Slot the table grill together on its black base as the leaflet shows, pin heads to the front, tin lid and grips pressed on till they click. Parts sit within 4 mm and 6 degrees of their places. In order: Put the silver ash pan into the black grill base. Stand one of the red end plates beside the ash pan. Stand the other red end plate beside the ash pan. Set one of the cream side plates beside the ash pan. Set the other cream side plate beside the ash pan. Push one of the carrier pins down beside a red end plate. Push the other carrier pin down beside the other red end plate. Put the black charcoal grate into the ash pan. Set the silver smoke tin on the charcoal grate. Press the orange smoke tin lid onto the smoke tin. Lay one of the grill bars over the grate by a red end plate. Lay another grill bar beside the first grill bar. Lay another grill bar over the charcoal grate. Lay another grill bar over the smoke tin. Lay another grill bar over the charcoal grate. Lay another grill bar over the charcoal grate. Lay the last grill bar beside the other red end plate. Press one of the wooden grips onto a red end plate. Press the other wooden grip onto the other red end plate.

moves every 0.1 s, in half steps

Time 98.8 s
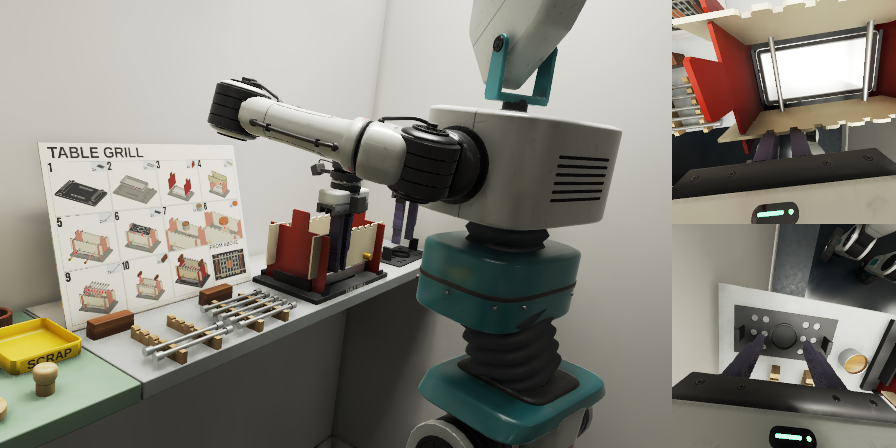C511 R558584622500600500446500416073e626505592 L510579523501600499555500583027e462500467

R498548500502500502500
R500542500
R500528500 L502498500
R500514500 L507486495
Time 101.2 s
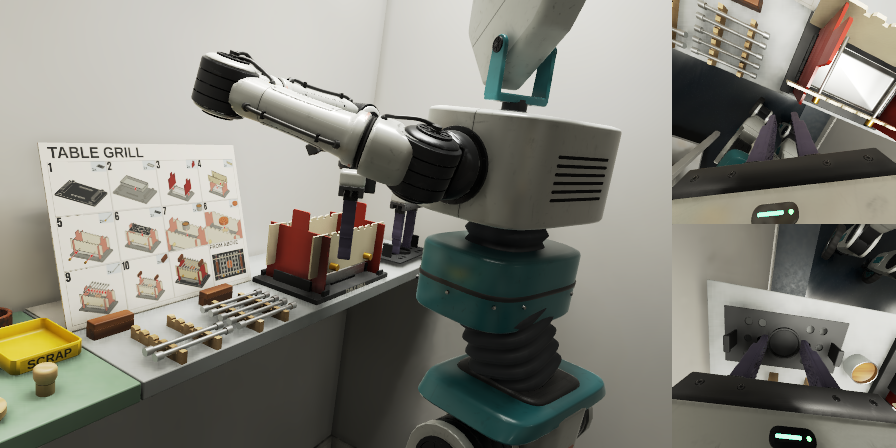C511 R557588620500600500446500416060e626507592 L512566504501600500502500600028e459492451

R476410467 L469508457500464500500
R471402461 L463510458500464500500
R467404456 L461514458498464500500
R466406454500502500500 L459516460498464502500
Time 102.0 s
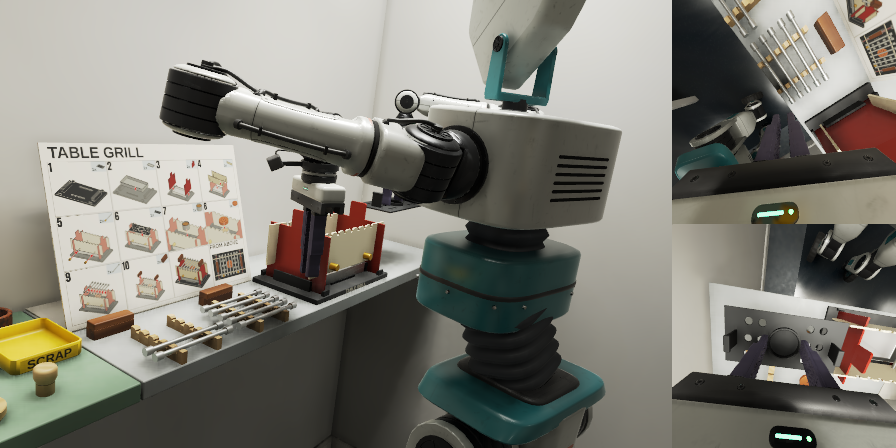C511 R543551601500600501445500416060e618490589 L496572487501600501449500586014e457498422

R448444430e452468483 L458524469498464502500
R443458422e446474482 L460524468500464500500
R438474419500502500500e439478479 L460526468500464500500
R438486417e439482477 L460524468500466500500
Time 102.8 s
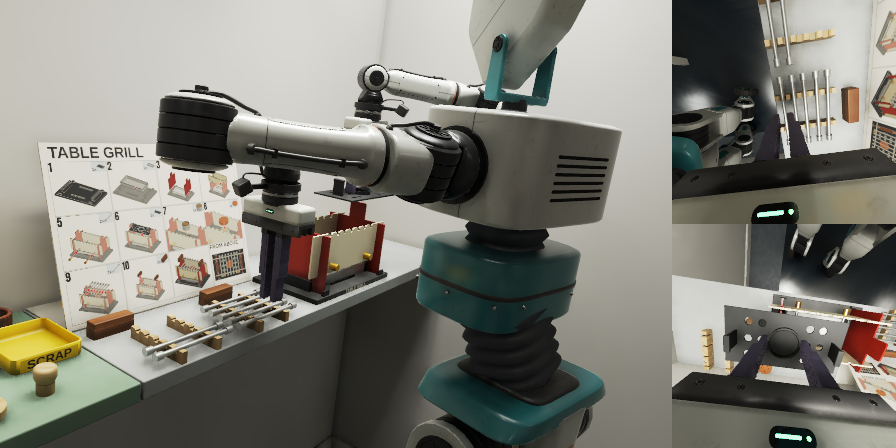C511 R518543566500600501444501417060e591482579 L481581476501600500417501556014e462506404

R440506418498502502500e435500461
R445506424e439500459
R459504444e456498467
R476500467
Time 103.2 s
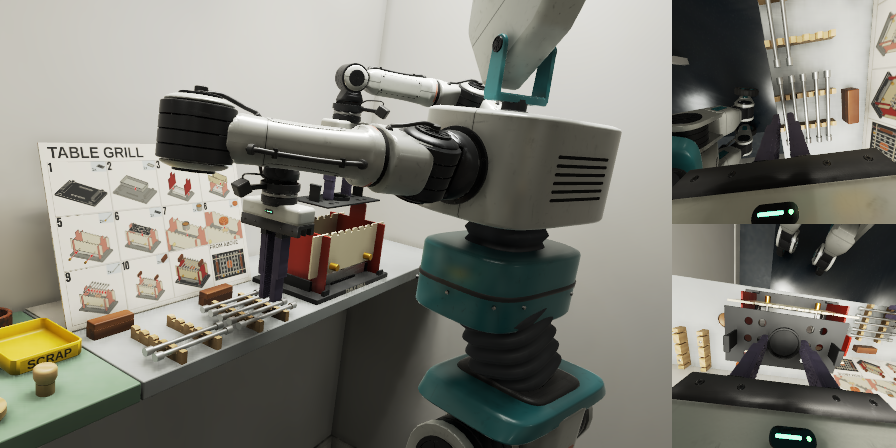C511 R506545550500600501443500418060e578482571 L481581476500600500417501556014e462506404

R490498485
R495496495
hold
hold
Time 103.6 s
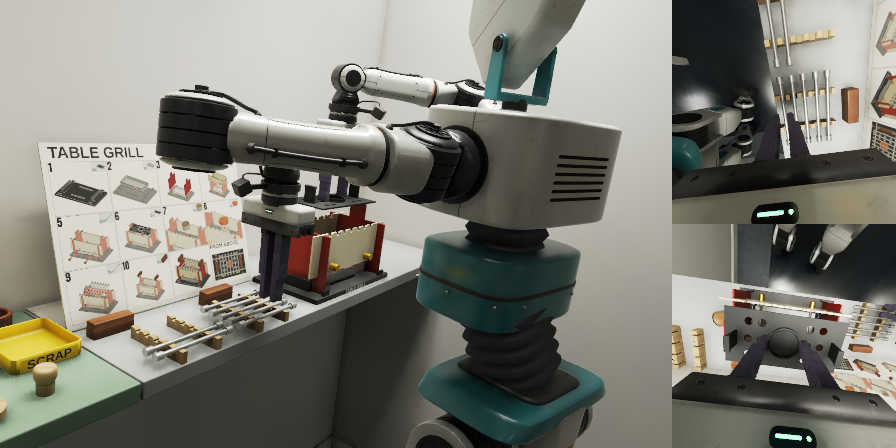C511 R504545548499600500443500418060e577482569 L481581476500600500417501556014e462506404

R502494500
hold
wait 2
R502504498502500498500
R506516497
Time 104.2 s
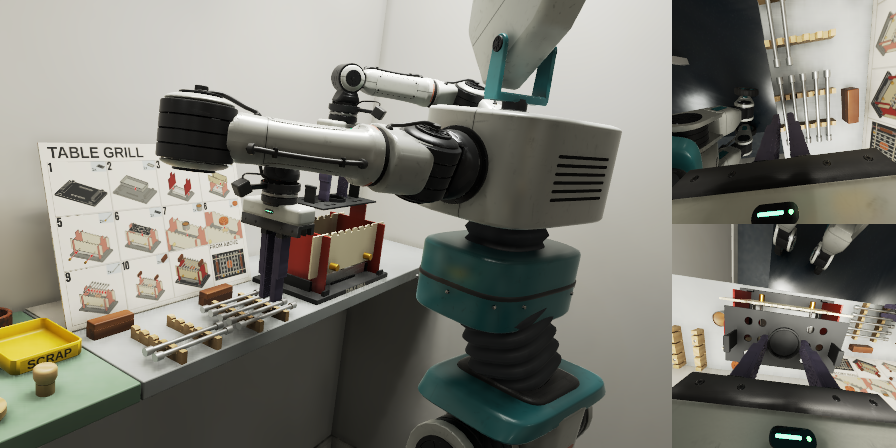C511 R504546548500600501443500418060e577483569 L481581476500600500417501556014e462506404

R504528498
R502534500
R502540500
R500544500500498500500
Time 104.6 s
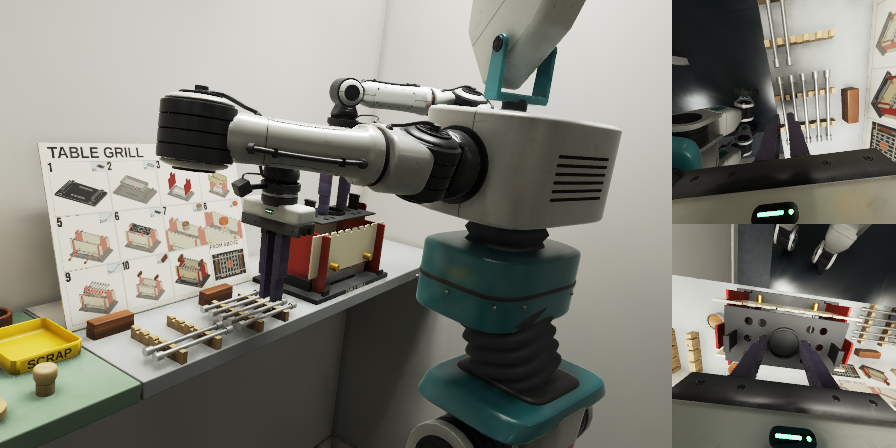C511 R505554548500600501443501418060e576486571 L481581476500600500417501556014e462506404

R502544500e496518504
R500544500e496516502
R500550498e496522504
R502556498e495528505
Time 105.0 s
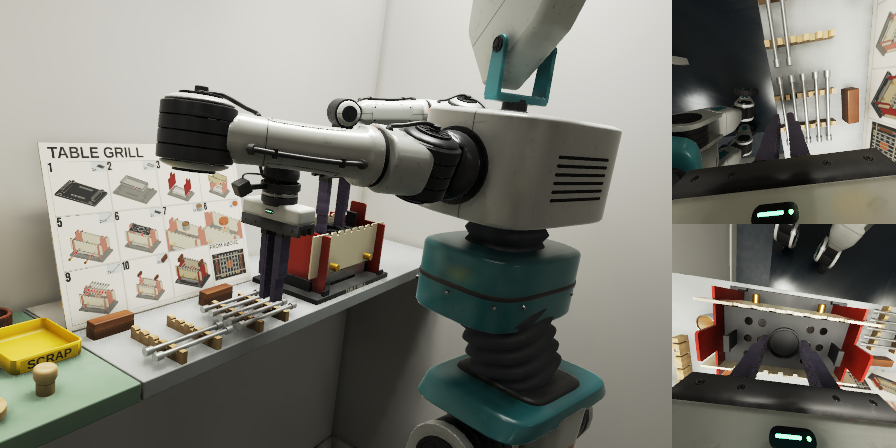C511 R505566548500600501444501417060e575491572 L481581476500600500417501556014e462506404

R502546500e494522503
R500532500e494518501
R500518500e496512500
R500512500e498506500
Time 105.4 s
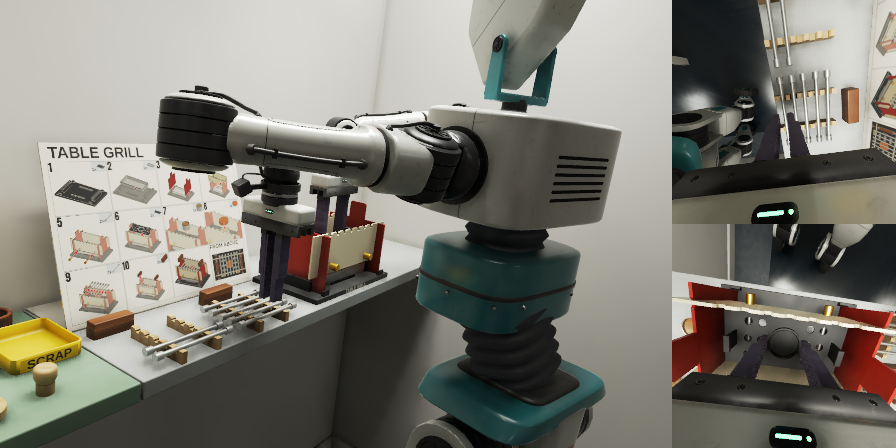C511 R505575548500600501444501417060e575496573 L481581476500600500417501556014e462506404

hold
R502498498
hold
hold
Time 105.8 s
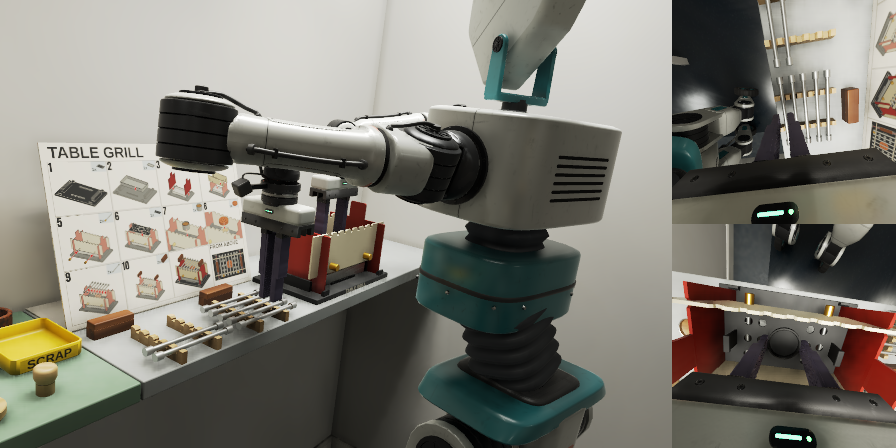C511 R505576548500600501444501417060e575496573 L481581476500600500417501556014e462506404

hold
R502502500500500498511
hold
hold
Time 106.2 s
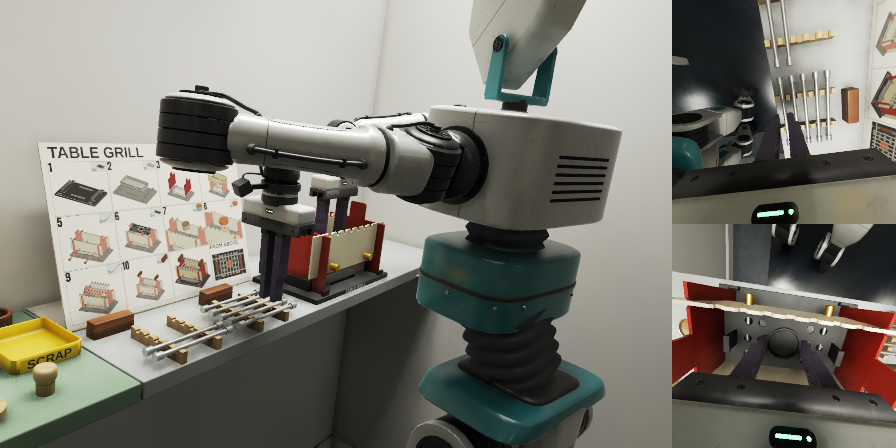C511 R505576548500600500444500417060e575497573 L481581476500600500417500556014e462506404

R500500500502500500500
hold
hold
hold
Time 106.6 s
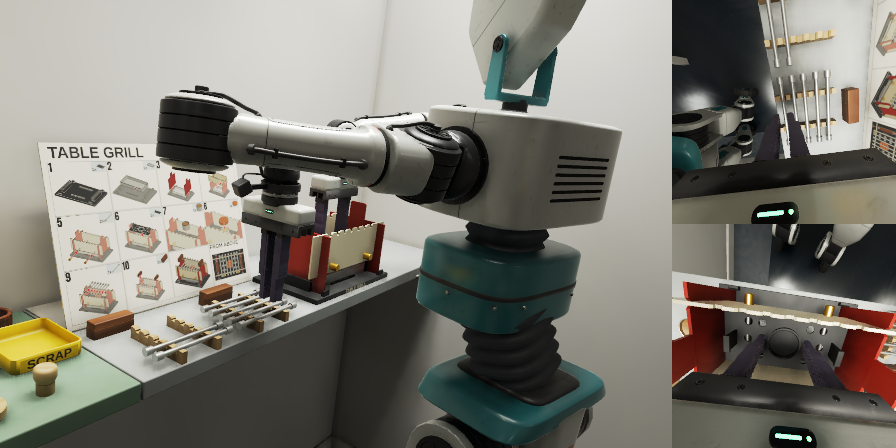C511 R505576548500600501444501417071e575496573 L481581476500600500417501556014e462506404

R502490502
R502474504
R507452511
R512434521e519464506
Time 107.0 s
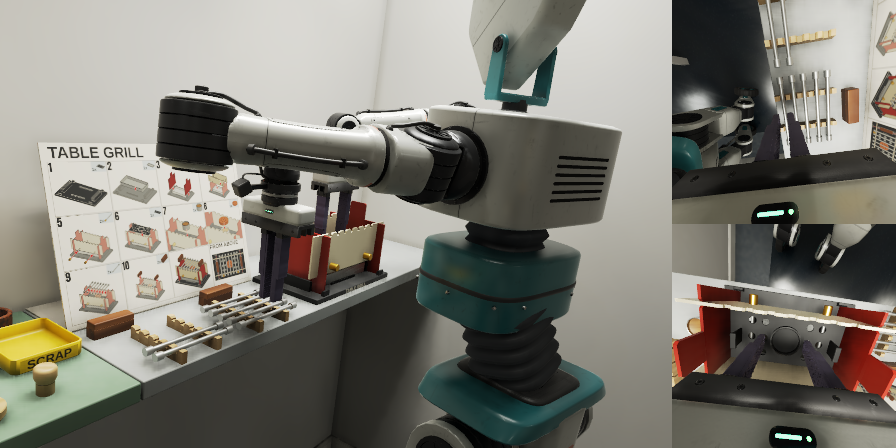C511 R506570549500600501444501417071e576494573 L481581476500600500417501556014e462506404

R520416534e529454509
R525408543
R530410553
R537420562500500498493
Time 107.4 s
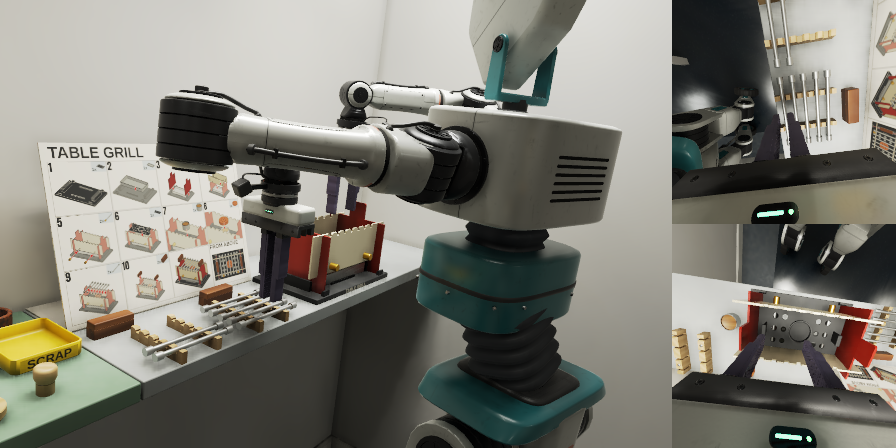C511 R511551558500600501444501417071e584485576 L481581476500600500417501556014e462506404

R545440575
R550464585e557488526
R552490587e558500528
R550516583e554514528
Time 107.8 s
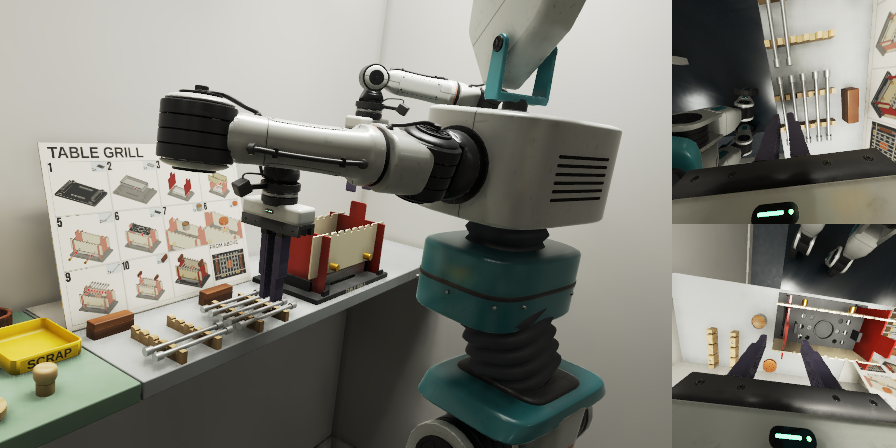C511 R521542576500600501444501417064e596483581 L481581476500600500417500556014e462506404

R543548572e543524525
R531572559500500500500
R521590540
R513602529
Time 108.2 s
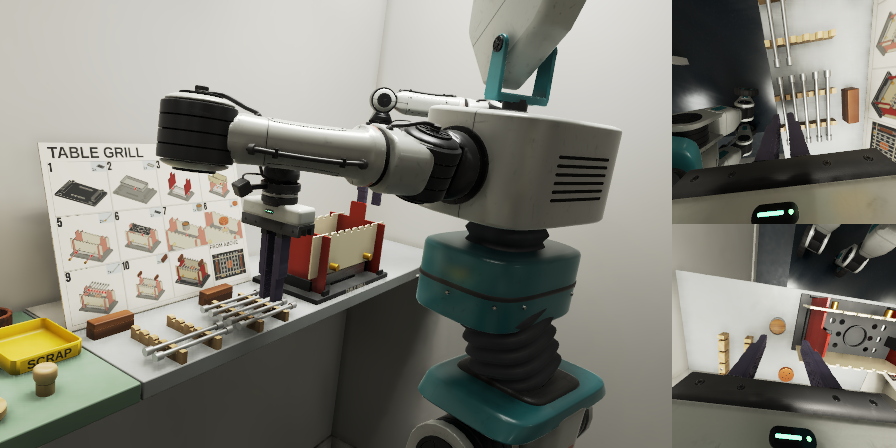C511 R529557589500600500444500417064e604490587 L481581476500600500417501556014e462506404

R508604521
R506598515e499540508
R503574510
R502546504
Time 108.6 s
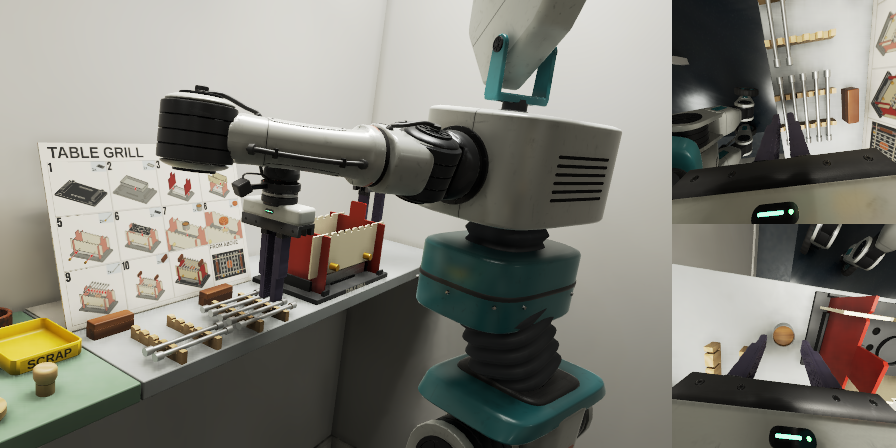C511 R530577592500600500444501417064e604499589 L481581476500600500417500556014e462506404

R500522502
R500508500
hold
R500500500
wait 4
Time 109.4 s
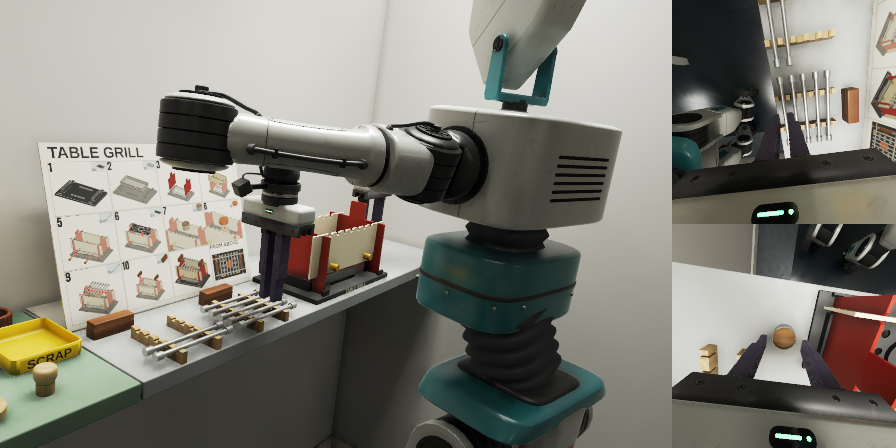C511 R530580592500600501444501417064e604501589 L481581476500600500417500556014e462506404

R502510500
R502524500498498500500
R502536500
R500542502
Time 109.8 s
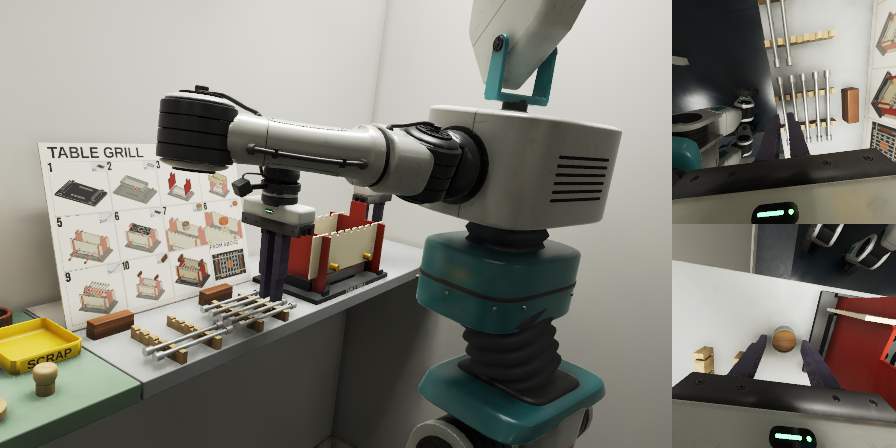C511 R531585592500600500445500417064e604503589 L481581476500600500417500556014e462506404

R500536500
R500524498
R500510500500500500500
R500504500
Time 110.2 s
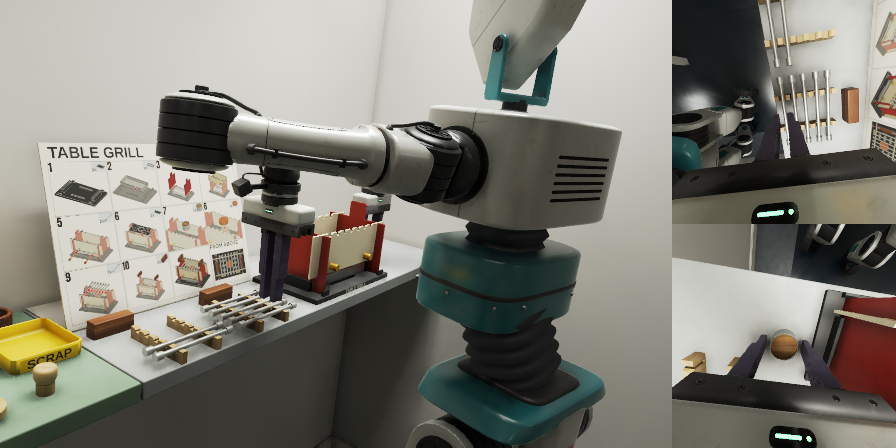C511 R531590592500600500445500417064e604506589 L481581476500600500417500556014e462506404

hold
hold
R500500500500500500460
R500500500500500500460
R500500500500500500460
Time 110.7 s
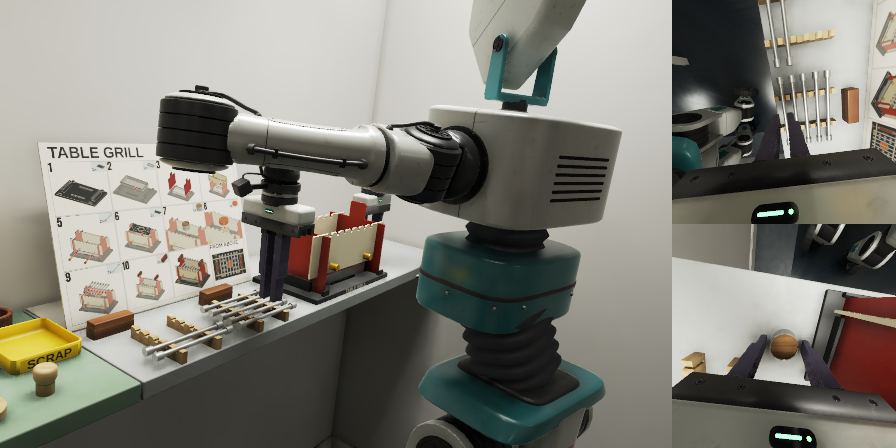C511 R531590592500600500445500417060e604506589 L481581476500600500417501556014e462506404

hold
R500500500500500500460
R500498500500500500490
R500498500500500500490
R500500500500500500490
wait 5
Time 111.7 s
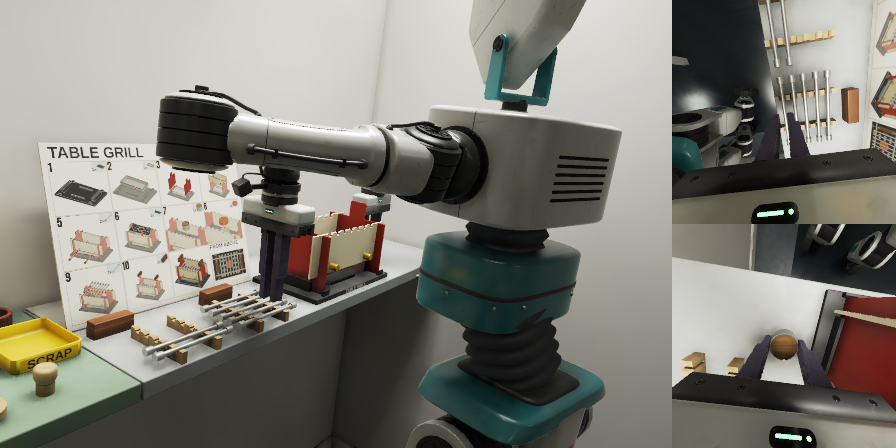C511 R531590592500600500445500417048e604507589 L481581476500600500417501556014e462506404

R500482500
R500462500
R498432496e504462498
R497410492e504452496
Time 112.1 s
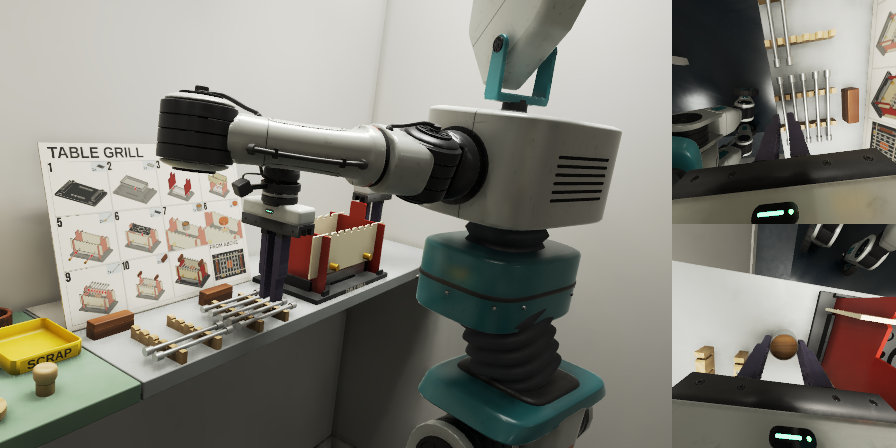C511 R530580592500600500445500417048e604502589 L481581476500600500417501556014e462506404

R495398489e499448492
R492396483
R487394475
R484398470
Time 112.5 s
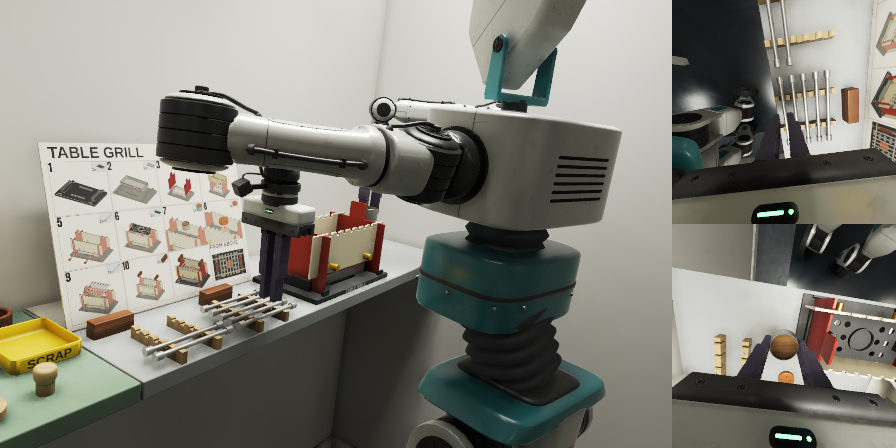C511 R528557588500600500445500417048e604492587 L481581476500600500417501556014e462506404

R479408458
R470420447e467456474
R462444436e456464471
R457470426e452478471
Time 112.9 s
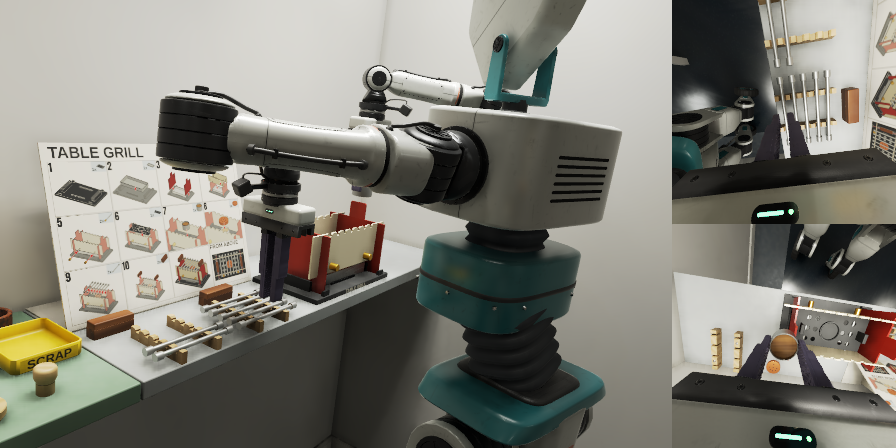C511 R521542575500600500445500417048e597483582 L481581476500600500417500556014e462506404

R454504419e449494474
R452532419e447506476
R455556425e449520480
R460572434e454530483
